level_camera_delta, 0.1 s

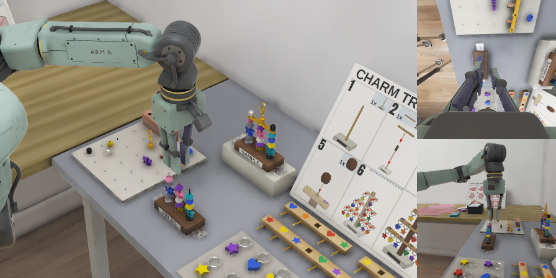R -38 814 1004, 0 100 0, 78 0 63, 17. Base. Camera 935, 2 61 79, 100 -2 0

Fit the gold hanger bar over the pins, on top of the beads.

R495519546500503500501 B500500500
